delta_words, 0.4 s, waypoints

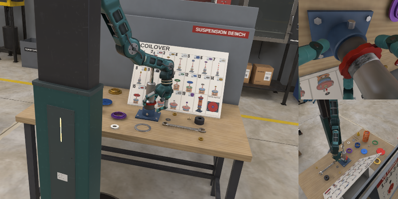R 76 613 1453, -41 86 28, -72 -50 49, 81, tips 0 -41 153, 47 27 153, -45 26 153. Base. Camera 692, 3 37 93, 100 -9 0

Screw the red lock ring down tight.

R left 3 near 3 cw 8 close 44t500512496i475485495m524486495
